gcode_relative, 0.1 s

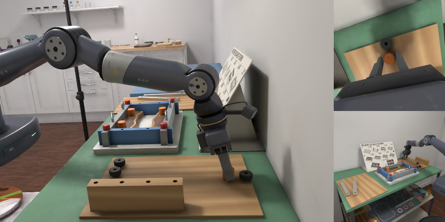R 787 -132 31, 25 1 -97, 2 -100 0, 37. Base. Camera 736 -790 379, -12 95 -28, 99 11 -7

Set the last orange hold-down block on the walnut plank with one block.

G91 G1 X0.1 Y-0.5 Z0.0 A0.0 B0.0 C-0.5 S0.4
